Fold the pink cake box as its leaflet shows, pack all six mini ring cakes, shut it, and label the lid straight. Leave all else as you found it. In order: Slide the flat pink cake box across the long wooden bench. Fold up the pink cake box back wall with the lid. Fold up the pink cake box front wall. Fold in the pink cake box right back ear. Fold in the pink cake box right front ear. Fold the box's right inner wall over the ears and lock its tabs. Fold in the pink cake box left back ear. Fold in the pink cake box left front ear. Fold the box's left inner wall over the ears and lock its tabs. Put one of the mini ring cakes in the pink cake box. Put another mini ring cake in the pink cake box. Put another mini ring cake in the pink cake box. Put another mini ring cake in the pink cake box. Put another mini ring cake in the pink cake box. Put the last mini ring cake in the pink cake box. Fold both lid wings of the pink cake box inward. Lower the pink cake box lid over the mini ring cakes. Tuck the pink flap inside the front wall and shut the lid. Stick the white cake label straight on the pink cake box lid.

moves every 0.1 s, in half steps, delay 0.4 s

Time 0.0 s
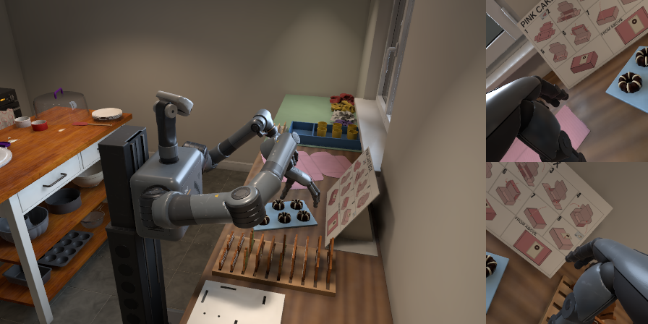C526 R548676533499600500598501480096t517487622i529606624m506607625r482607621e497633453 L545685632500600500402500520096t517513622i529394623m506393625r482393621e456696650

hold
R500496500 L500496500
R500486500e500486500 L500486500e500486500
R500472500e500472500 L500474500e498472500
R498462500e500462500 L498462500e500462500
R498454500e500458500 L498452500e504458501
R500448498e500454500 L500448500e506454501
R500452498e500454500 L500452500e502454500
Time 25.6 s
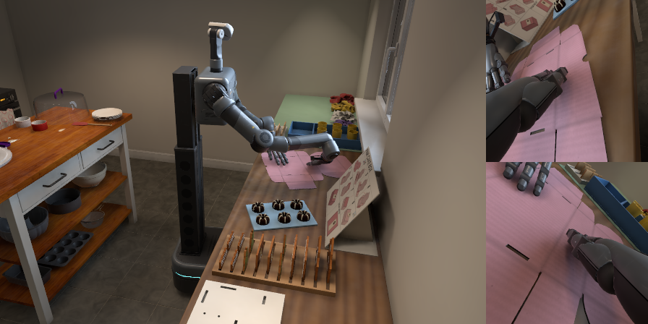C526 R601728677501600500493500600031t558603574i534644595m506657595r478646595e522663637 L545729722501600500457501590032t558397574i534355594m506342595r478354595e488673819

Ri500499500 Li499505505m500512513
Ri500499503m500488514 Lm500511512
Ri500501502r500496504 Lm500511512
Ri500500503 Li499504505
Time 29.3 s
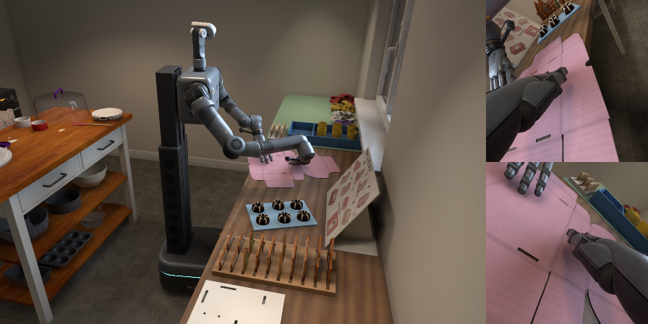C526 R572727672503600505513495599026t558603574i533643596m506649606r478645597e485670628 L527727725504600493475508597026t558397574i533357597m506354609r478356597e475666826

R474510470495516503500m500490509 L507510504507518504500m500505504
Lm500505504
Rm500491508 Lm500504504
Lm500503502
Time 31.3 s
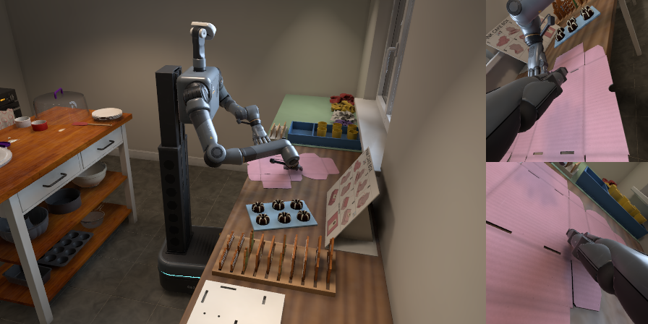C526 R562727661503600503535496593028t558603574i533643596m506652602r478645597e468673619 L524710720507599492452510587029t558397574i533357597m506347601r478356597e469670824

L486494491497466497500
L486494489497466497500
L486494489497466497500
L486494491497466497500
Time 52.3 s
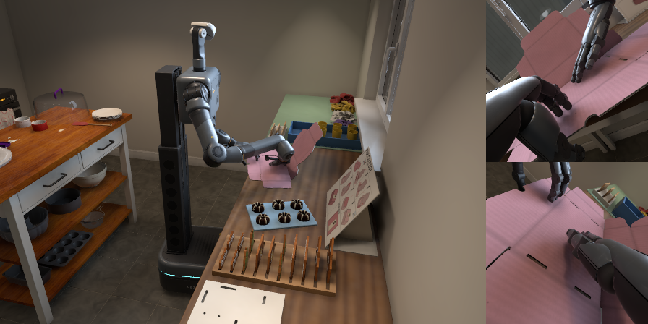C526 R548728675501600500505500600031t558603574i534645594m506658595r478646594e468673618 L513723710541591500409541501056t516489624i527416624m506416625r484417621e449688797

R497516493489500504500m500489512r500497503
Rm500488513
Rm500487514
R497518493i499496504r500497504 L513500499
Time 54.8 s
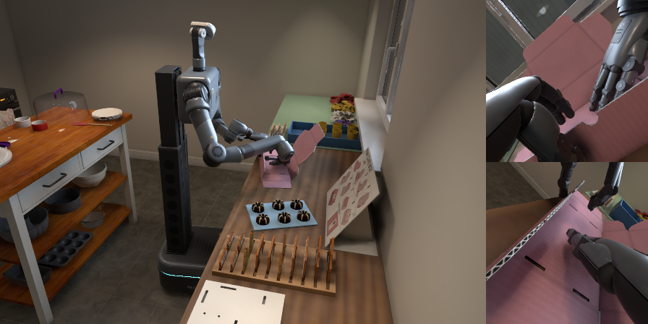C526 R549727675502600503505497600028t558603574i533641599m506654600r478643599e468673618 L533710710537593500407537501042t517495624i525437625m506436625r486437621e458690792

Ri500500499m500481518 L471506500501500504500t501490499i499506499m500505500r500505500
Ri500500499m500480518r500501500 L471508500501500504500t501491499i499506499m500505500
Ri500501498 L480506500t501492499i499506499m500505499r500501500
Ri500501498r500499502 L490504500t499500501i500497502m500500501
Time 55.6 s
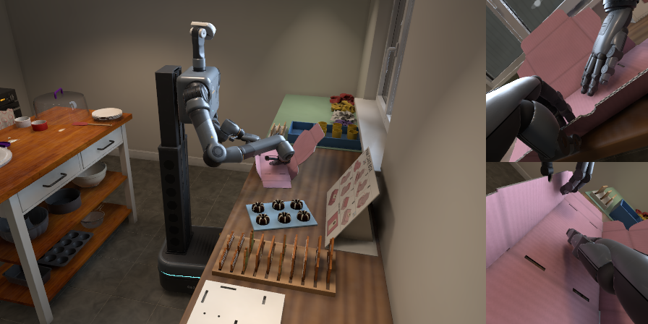C526 R549727675502600502505497600028t558603574i533641598m506654600r478645596e468673618 L522713711532595500405532501016t518474622i524443623m506440623r486441621e452690794

Ri500502495 Lt500495500i499505500m500505500r500505500
R496518491i500502497 Li500505500m500505500r500505500
Ri500500501m500477520 Lt500498500i500505500m500505500
Ri500500502 Lt501490497i500506498m500502499r500504500
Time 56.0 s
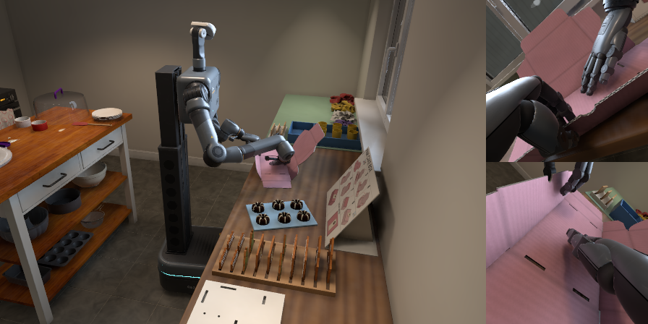C526 R549728675502600502504498600029t558603574i533642596m506654600r478644597e468673618 L522713711531595499405531501010t517469623i524443625m506443625r487444621e452690794

Ri500499503 Lt503477491i499512494m500505497
Ri500499502 Lt505465481i499518489m500508494
Rm500477520 Lt505464480i498519489m500509494r501508496
Rm500476520 Lt506464481i498521489m500511494r501509496
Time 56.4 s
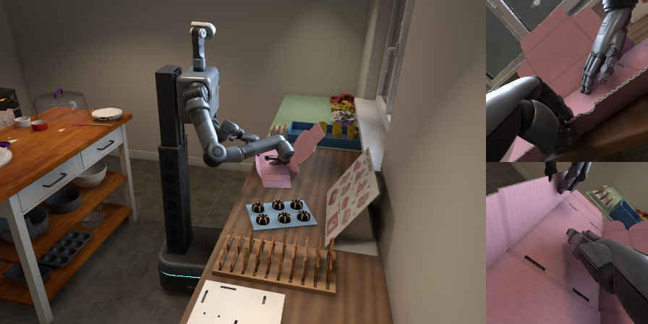C526 R549727675502600502505498600029t558603574i534644594m506654600r478644597e468673618 L522713711531595499405531501001t517466624i524448625m506448625r487448621e452690794

hold
hold
Lt506465481r501509496
Rm500476520 L500500498
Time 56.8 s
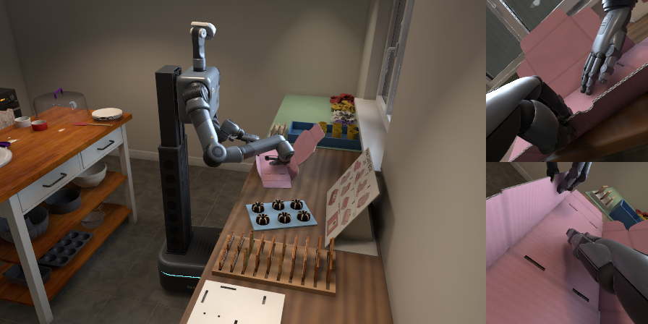C526 R549727675502600502504497600028t558603574i533643596m506654600r478644597e468673618 L522713711531595500405531501000t517462622i524449624m506448624r487448622e452690794

hold
Rm500475520
hold
L500500498
L500500498502498502500
L506500499501498513500
L511498498501500525500
L515498499499500531500e512508472
Rm500476520 L515498497499498531500
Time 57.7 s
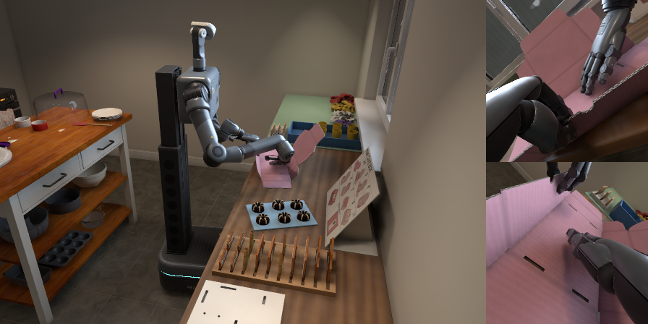C526 R549727675502600503504497600028t558603574i533643596m506653601r478644597e468673618 L522713711531595500405531501000t516462622i524449624m506448624r487449622e452690794

L515498497501498531500r501509495
L515498499501500531500
L515498499502500529500e531504470
R496518491 L513498499500500529500e533502472
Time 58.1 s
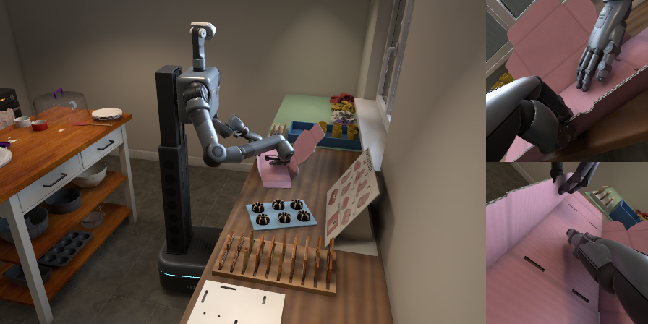C526 R549727675502600503504497600028t558603574i533643596m506653601r478644597e468673618 L523713711511599500401511501000t516462622i524449624m506448624r487449622e454691788

R496504501m500475521 L509498498500498518500e519502480
R496484507
R494452499487506503500
R493426484489512504500m500480514
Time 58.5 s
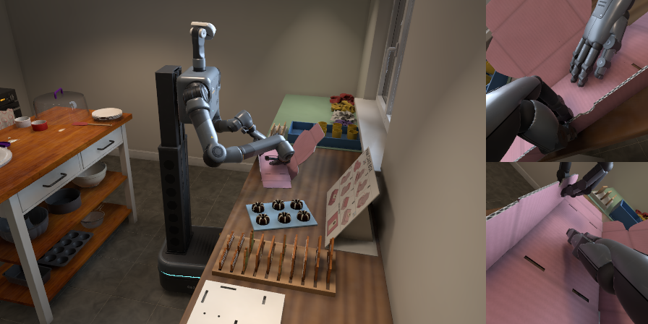C526 R549727675502600503504497600028t558603574i533643596m506653601r478644597e468673618 L525712711489599500401489501000t517463622i524449624m506448624r487449621e459692781

R491430476493522503500m500497502
R490450469498532500500m500516488 L500500500500502500500
R489464467500536500500m500519485 L513502499500514500500
R489470465500536500500m500516486 L525502497500526500500
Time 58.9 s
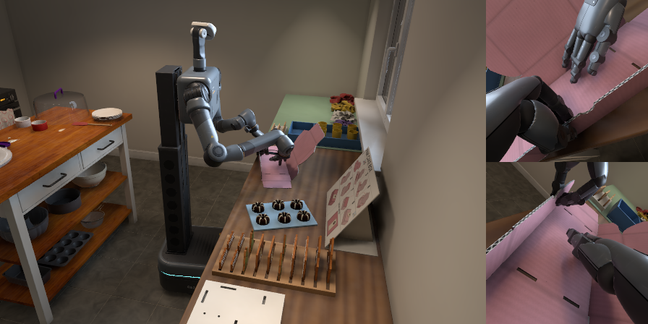C526 R548717675500600498509502600016t558603574i533643596m506630621r478644597e468671615 L526712711486599500401486501000t517463622i524449624m506449623r487450621e460693780

R491474467500534500500m500510491 L531500497502532500500m500509496
R491474467500534500500m500506494 L529500496502532500500
R491472467500536498500m500504496 L519500498500520500500r500504498
R489472467500536498500
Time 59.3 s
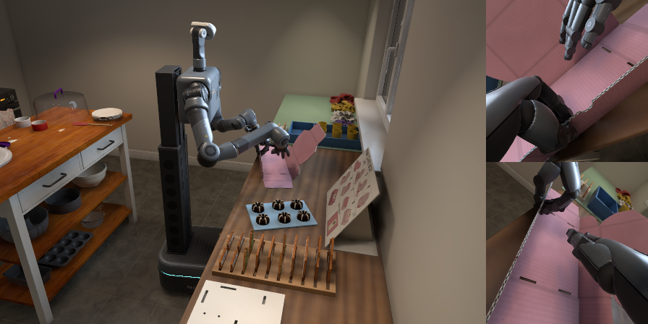C526 R545708668500600498534502594025t558603574i533643596m506646608r478644597e459669610 L528712710486599501402486511000t517463623i524449624m506450623r487452620e462692782

R487470466500536500500
R489472467500534500500
R491474467500534498500
R489472467500536498500
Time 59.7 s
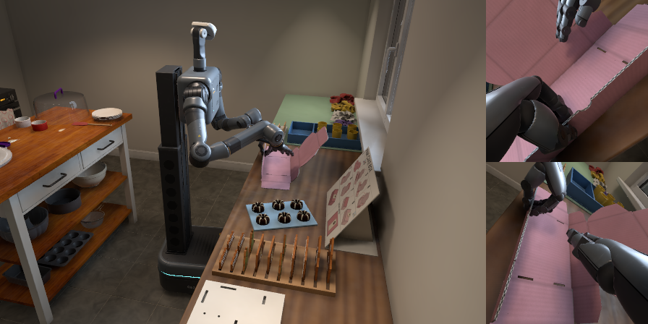C526 R543702661500600499558501581028t558603574i533643596m506653602r478644597e450668608 L533712710487599504404486526000t517463623i524449624m506450624r487453619e467691784

R488472469500536500500
R490474471500532500500
R494484482500520500500
hold
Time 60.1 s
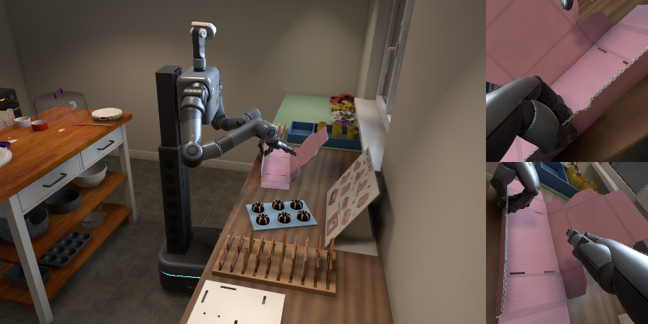C526 R541695653500600500578500563028t558603574i533643596m506653601r478644597e442667607 L533712710487599503404487526000t517463623i524449624m506450624r487452620e467691784

hold
hold
hold
hold
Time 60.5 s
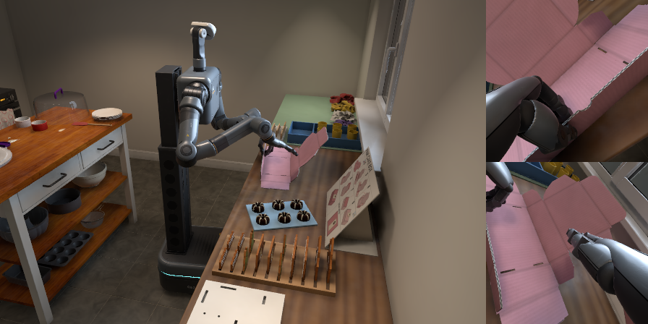C526 R540692649500600500587500549028t558603574i533643596m506653601r478644597e438667607 L533712710487599503404487526000t517463623i524449624m506450624r487452620e467691784

R498500500 L498502502
hold
R498498502
hold
R500500500
hold
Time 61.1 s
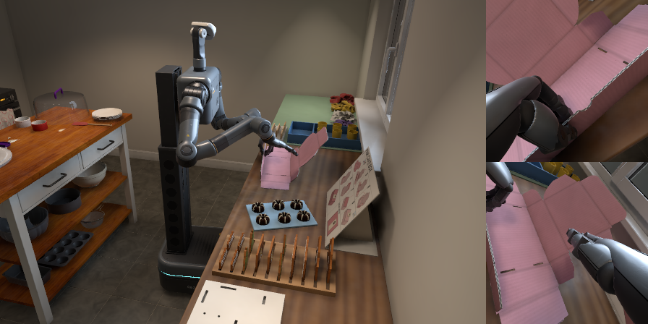C526 R540692649500600500587500550028t558603574i533643596m506653601r478644597e438667607 L532712710487599503404487526000t517463623i524449624m506450624r487452620e466691784

Rt510492504i499495505m500498502r500499502
Rt523468520i498488512m500487511r502479516
Rt515438538i497473522m500473518r507428519
Rt482414546i497473520m500461519r509402486
Rt440412532m500469513r506420457
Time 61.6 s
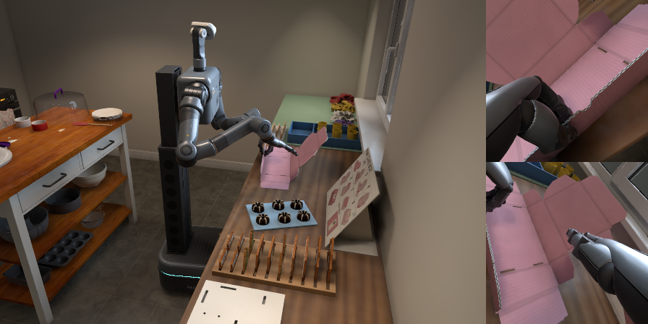C526 R539691649500600500587500550028t558603574i533643596m506653601r478644597e438667607 L532712710487599503404487526000t517463623i524449624m506450624r487452620e466691784

Rt447439514i498486507m500480506r502463454
Rt463467500
Rt485487496m500496500r500499493
Rt493495498r500500495
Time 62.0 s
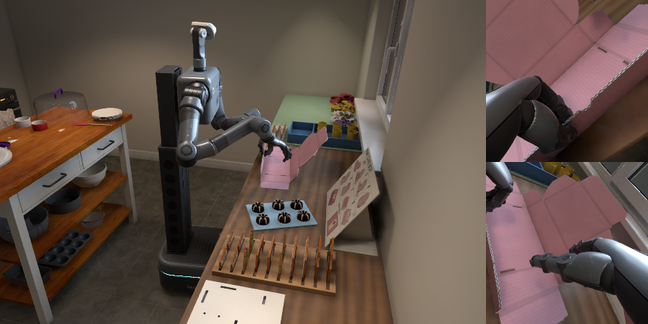C526 R539691649500600500587500550078t556521623i530614620m506616623r487547594e438667607 L532712710487599503404487526000t517463623i524449624m506450624r487452620e466691784

Li498522488m500509495r500503499
hold
hold
hold
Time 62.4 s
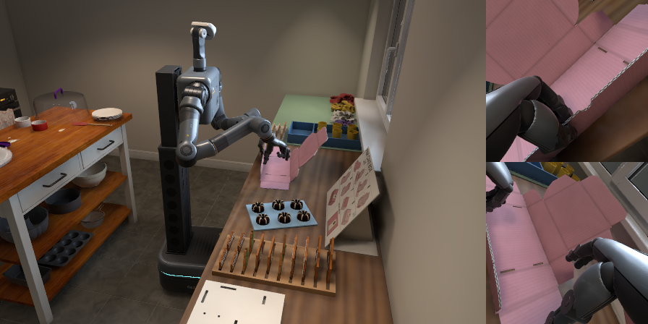C526 R539691649500600500587500550096t518487622i529607623m506607624r487540569e438667607 L532712710487599503404487526000t517463623i524449624m506450624r487452620e466691784

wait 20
R527516471500494500500 L500504500
R552532442500490500500 L500506500
R562536430502488500500e544498497 L500510498
R564538432502488500500 L500512500
R563548446500492500500 L498512500
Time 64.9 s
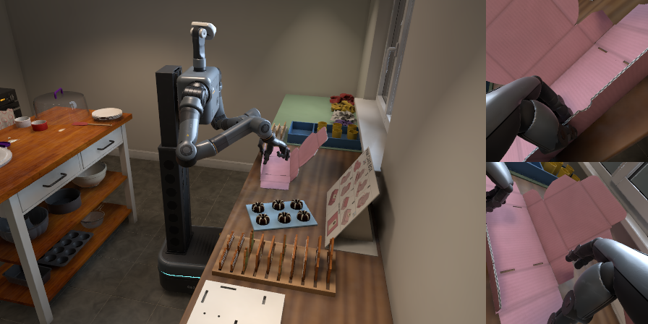C526 R540692649500600500586500550096t517487622i529607623m506607624r487540567e440667607 L532712710487599503404487526000t517463623i524449624m506450624r487452620e466691784

R559560466498494500500
R551564501
R537560535
R503538554
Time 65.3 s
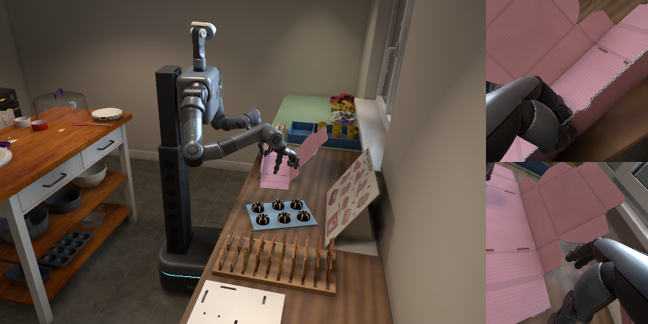C526 R552699636500600501582500557096t517487622i529607623m506607624r487540567e447666606 L532713710488599503404487526000t517463623i524449624m506450624r487452620e466691784

R469514559
R444504549 L498512500
R433502543
R436504550
